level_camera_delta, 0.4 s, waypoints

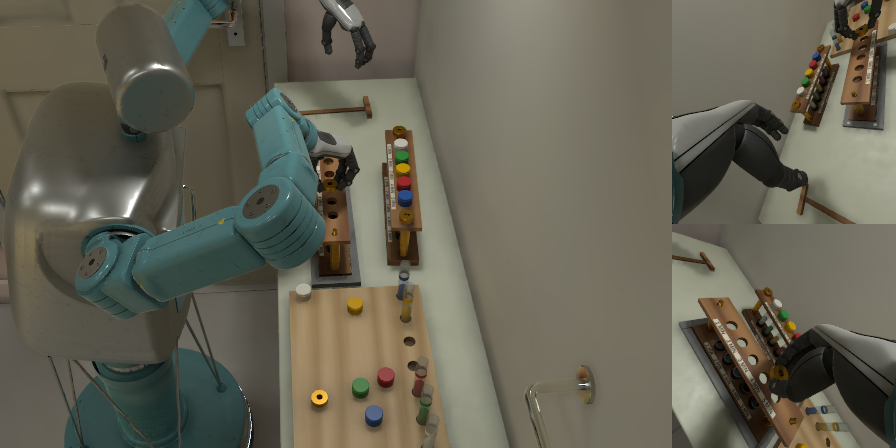R -9 910 992, 0 100 0, 91 1 42, 20, tips 14 30 124, 22 65 125, 4 65 125. L 22 853 1327, -1 100 0, -81 -1 58, 64, tips 15 -7 124, 21 -86 125, 4 -86 125. Base. Camera 1066, 0 72 70, 100 0 0

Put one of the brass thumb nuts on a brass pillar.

R498500597500510499485t502514496i499490497m501495498 L500500500500500500501t500500500i500500500m500500500 B500500500
